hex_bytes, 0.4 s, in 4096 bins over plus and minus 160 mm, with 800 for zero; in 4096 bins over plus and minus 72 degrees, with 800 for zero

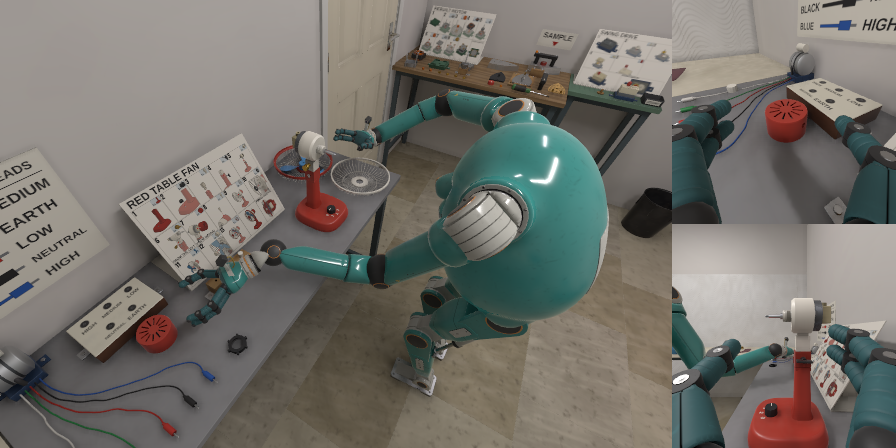R 63 576 973, -48 -39 -79, -84 -5 53, 89, tips 0 -54 146, 12 52 147, -12 53 147. L -347 697 409, -83 17 -52, -52 8 85, 106, tips 0 62 146, 12 -61 147, -12 -61 147. Base. Camera 796, 2 71 70, 100 -2 0

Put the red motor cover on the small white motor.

80080080080080080049880080080080080080080080080064F8DD9A980A71D78F28D800800800800800800800800800800800800
